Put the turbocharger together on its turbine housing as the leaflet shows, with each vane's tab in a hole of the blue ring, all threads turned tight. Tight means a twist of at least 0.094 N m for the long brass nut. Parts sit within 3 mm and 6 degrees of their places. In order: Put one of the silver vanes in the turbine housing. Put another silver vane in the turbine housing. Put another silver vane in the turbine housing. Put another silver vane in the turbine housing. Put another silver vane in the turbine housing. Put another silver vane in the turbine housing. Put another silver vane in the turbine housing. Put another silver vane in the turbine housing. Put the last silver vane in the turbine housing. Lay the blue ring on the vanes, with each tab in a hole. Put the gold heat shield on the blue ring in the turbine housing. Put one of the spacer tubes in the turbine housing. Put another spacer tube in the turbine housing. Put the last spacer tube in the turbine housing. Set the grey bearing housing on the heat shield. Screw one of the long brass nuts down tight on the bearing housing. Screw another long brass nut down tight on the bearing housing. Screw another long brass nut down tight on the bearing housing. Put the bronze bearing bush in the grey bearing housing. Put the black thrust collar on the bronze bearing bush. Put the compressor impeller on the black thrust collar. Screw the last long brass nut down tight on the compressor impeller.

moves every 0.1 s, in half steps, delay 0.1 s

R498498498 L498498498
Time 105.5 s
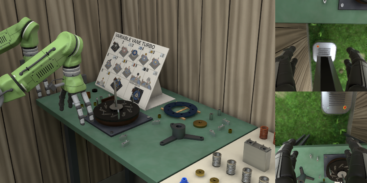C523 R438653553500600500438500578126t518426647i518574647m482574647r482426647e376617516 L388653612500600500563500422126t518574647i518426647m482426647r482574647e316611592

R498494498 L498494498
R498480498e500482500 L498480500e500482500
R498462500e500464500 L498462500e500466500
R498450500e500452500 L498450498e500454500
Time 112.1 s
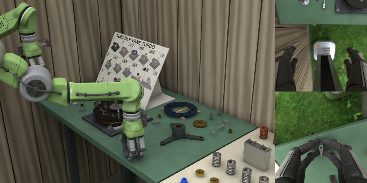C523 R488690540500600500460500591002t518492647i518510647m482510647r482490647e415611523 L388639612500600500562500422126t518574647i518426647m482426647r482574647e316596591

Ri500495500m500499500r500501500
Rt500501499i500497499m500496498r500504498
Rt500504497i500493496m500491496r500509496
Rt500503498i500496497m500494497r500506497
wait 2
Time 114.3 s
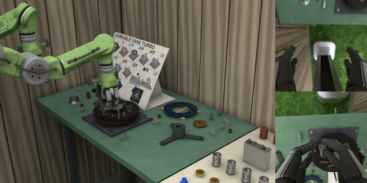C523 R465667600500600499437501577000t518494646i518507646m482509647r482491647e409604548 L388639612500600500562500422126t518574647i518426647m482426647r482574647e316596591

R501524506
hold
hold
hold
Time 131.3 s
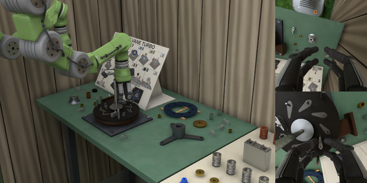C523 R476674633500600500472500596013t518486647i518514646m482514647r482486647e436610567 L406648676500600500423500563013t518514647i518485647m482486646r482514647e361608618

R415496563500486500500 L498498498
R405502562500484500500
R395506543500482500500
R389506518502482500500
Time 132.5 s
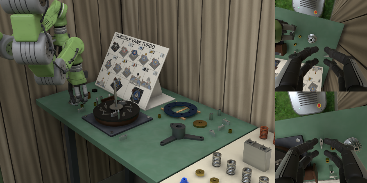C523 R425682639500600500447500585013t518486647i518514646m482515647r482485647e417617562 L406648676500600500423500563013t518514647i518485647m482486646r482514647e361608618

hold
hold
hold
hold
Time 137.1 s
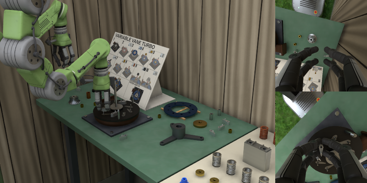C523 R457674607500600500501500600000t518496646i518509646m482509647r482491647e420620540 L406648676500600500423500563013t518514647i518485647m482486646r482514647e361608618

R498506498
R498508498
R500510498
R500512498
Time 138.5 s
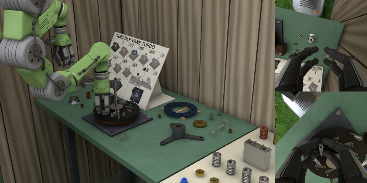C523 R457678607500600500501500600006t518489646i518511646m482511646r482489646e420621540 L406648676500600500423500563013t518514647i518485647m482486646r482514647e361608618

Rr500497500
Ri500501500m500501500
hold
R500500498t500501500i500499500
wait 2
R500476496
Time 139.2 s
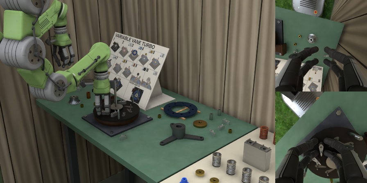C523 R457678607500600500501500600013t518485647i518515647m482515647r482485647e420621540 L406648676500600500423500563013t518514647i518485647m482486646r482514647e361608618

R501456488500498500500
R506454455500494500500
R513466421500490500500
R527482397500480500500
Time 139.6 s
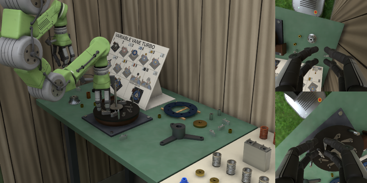C523 R458670599500600501497499600013t518486647i518514647m482515647r482485647e418620534 L406648677500600500423500563013t518514647i518485647m482486646r482514647e361608618

R543494394498468500500
R568502408498448498500
R586508428498434498500
R582532451498436498500
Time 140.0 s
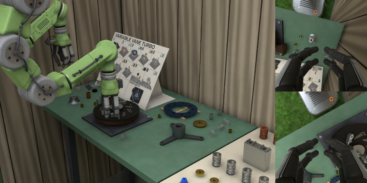C523 R471670581500600501465499594013t518486647i518514647m482515647r482485647e415618529 L406648676500600500423500563013t518514647i518485647m482486646r482514647e361608618

R564556468498450498500
R535562483498470498500
R513550491
R502530496
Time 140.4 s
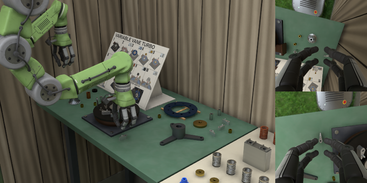C523 R480681577499600500443500582013t518486647i518514647m482515647r482485647e418620531 L406648676500600500423500563013t518514647i518485647m482486646r482514647e361608618

hold
hold
hold
R498516500
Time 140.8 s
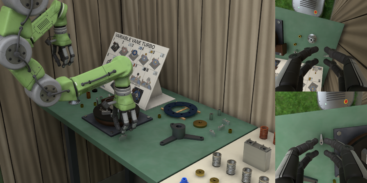C523 R480682576500600500444500583013t518486647i518514647m482515647r482485647e418620531 L406648676500600500423500563013t518514647i518485647m482486646r482514647e361608618

R498532500
R498538498
R500532498
R498520498
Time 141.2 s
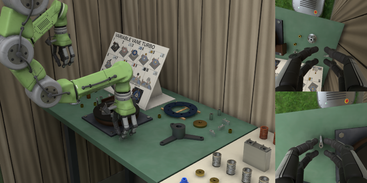C523 R480689576500600500443500583013t518486647i518514647m482515647r482485647e418621531 L406648676500600500423500563013t518514647i518485647m482486646r482514647e361608618

hold
hold
hold
R500500498t500505500i500494500m500495500r500505500
hold
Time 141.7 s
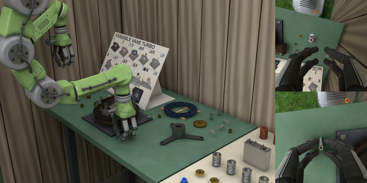C523 R480690577500600500443500583011t518487647i518513647m482514647r482486647e418622531 L406648676500600500423500563013t518514647i518485647m482486646r482514647e361608618

Rt500506500i500494500m500495500r500505500
Rt500506500i500494500m500495500r500505500
Rt500500499i500499499m500495500r500505500
Rm500495500r500505500
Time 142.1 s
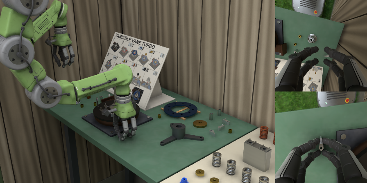C523 R480690576500600500443500583003t518491648i518510648m482508647r482492647e418622531 L406648676500600500423500563013t518514647i518485647m482486646r482514647e361608618

Rt500506498i500492497m500496498r500504498
Rt500510496i500488495m500492495r500508495
Rt500513495i500484493m500488493r500512493
Rt500511495i500484493
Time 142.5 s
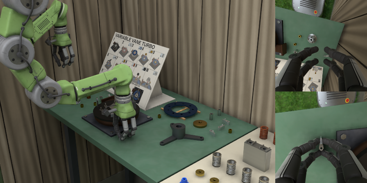C523 R480690576500600500443500583001t518492647i518509647m482506646r482494646e418622531 L406648676500600500423500563013t518514647i518485647m482486646r482514647e361608618

hold
hold
R504476506500502500500
R515454517500510500500
R540444545500528500500
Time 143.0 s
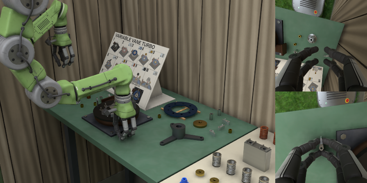C523 R481687577500600500445500583001t518492647i518509647m482506646r482494645e419621532 L406648676500600500423500563013t518514647i518485647m482486646r482514647e361608618

R560450571500546500500
R566454595500558500500
R555456606500564502500
R520454613502568500500
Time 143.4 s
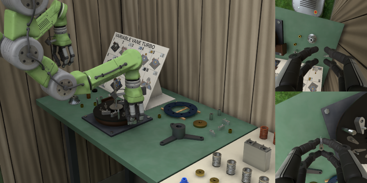C523 R492678593500600499476501597001t518492647i518509647m482506646r482494645e435617546 L406648676500600500423500563013t518514647i518485647m482486646r482514647e361608618

R484454616502568500500
R453464608502564500500
R444474597502556500500
R455502566502538500500
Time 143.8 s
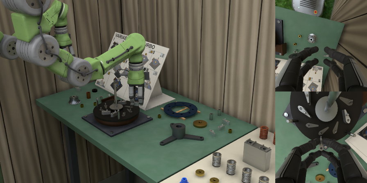C523 R489670616500600499522501598001t518492647i518509647m482506646r482494645e439613559 L406648676500600500423500563013t518514647i518485647m482486646r482514647e361608617

R477524534502520500500
R493526509
hold
R502498498
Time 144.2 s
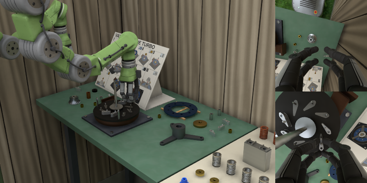C523 R485673624500600499535501594001t518492647i518509647m482506646r482494645e439613562 L406648676500600500423500563013t518514647i518485647m482486646r482514647e361608618

hold
R498498498
R498502496
R498506496
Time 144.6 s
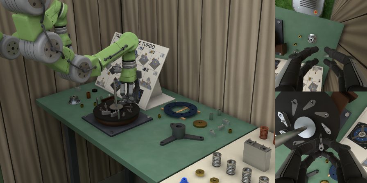C523 R485673624500600500535500594001t518492647i518509647m482506646r482494645e439613561 L406648676500600500423500563013t518514647i518485647m482486646r482514647e361608618

R500508496
R500508498
R500506498
R498506498
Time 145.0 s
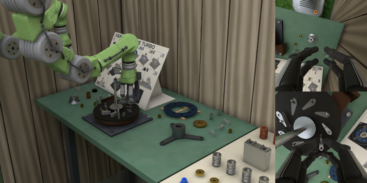C523 R485675623500600500535500594001t518492647i518509647m482506646r482494645e439614561 L406648676500600500423500563013t518514647i518485647m482486646r482514647e361608618

R498506498
R500510498
R500510498
R500512498
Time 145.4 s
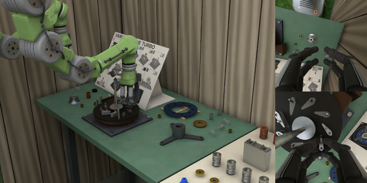C523 R485677624500600500535500594001t518492647i518509647m482506646r482494645e439614561 L406648676500600500423500563013t518514647i518485647m482486646r482514647e361608618

hold
hold
hold
hold
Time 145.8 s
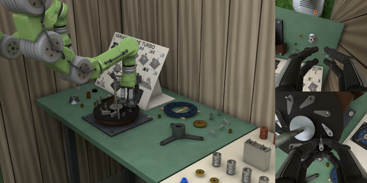C523 R485678624500600500535500594001t518492647i518509647m482506646r482494645e439614561 L406648676500600500423500563013t518514647i518485647m482486646r482514647e361608618

Rt500505498i500492497m500494498r500505498
Rt500499500i500499500m500499500r500501500
Ri500501500m500501500r500499500
Rt500499500i500502500m500502500r500499500
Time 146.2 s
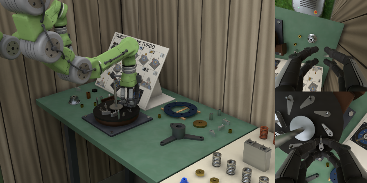C523 R485678624500600500535500594003t518490647i518510648m482506646r482493646e439614561 L406648676500600500423500563013t518514647i518485647m482486646r482514647e361608618

Rt500499499i500502499m500502499r500498499
Rt500498500i500503500m500503500r500497500
Rt500496499i500504499m500505500r500495500
Rt500496500i500503500m500505501r500495501
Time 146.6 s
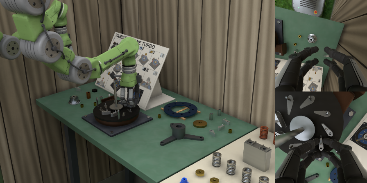C523 R485678624500600500535500594008t518489647i518513647m482509646r482491646e439614561 L406648676500600500423500563013t518514647i518485647m482486646r482514647e361608618

Rm500504501r500496501
hold
hold
Rm500501500r500499500
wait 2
R500474496t500501500i500499500m500499500r500501500
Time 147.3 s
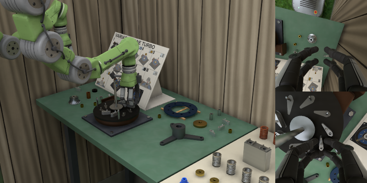C523 R485678624500600500535500594013t518485647i518515647m482514647r482486647e439614561 L406648676500600500423500563013t518514647i518485647m482486646r482514647e361608618

R499448490500498500500
R497430464500486498500
R494430432498474498500
R495450400496460498500
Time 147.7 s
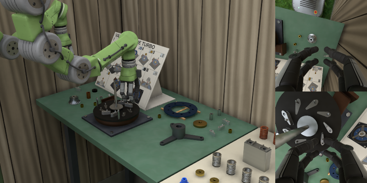C523 R485668619501600501529499596012t518486646i518514647m482513647r482487647e436614556 L406648677500600500423500563013t518514647i518485647m482486646r482514647e361608618

R506476385494450501500
R539494398494446501500
R576504429494448501500
R589532466494458499500
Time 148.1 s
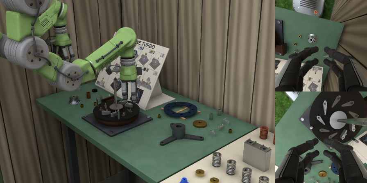C523 R489663599502600499495501600012t518486646i518514647m482513647r482487646e435614547 L406647676501600500423500563013t518514647i518485647m482486646r482514647e361608618

R578560491496472498500
R548566502498486498500
R520554500
R502532498
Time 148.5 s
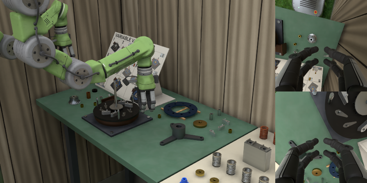C523 R503674597502600497477504597012t518486646i518514647m482513647r482487647e441614550 L407648677500600500423500563013t518514647i518485647m482486646r482514647e361608618

hold
hold
hold
hold
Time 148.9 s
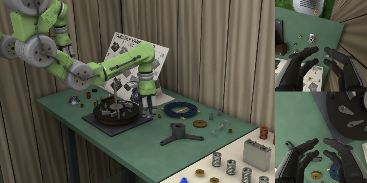C523 R503676596503600497478503597012t518486646i518514647m482513647r482487647e441615550 L406648676501600500423500563013t518514647i518485647m482486646r482514647e361608618

hold
hold
hold
R498498498
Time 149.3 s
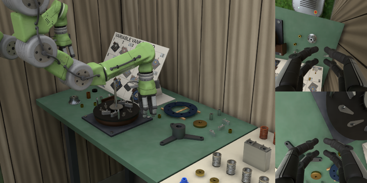C523 R503677597503600497477504597012t518486646i518514647m482513647r482487647e441615550 L406648676500600500423500563013t518514647i518485647m482486646r482514647e361608618

hold
hold
hold
B503499500
